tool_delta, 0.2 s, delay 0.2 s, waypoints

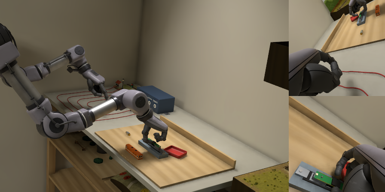R 103 730 1594, 0 100 0, 92 0 39, 11, tips 15 28 109, 23 65 109, 5 44 74, -11 40 66, -27 38 59. L -171 688 1961, 10 99 -6, -94 12 32, 0, tips 33 -78 95, 26 -110 121, 5 -40 64, -11 -37 59, -27 -36 54. Base. Camera 769, 3 32 95, 100 -9 0

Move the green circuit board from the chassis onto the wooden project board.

R500500500500500501491t500507499i499495500m500500501r500500500l500499500 L500500501499500501500t500500500i500501500m500500501r500500501l500500500 B500500500
